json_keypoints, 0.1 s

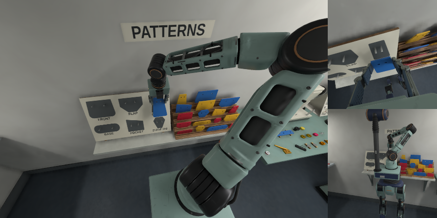R 469 69 319, 35 -2 -94, -1 -100 2, 67. Base. Head -10 48. Camera -2 121 772, 66 -12 -74, -17 -98 0
{"arm": {"points": [427.1, 71.3, 431.4, 469.1, 112.1, 318.0, 468.0, 25.3, 319.6]}, "base": [0.0, 0.0, 0.000], "head": [-0.176, 0.837]}

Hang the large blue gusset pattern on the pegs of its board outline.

{"arm": {"points": [442.6, 71.7, 424.0, 485.4, 107.4, 311.3, 484.6, 32.3, 312.3]}}
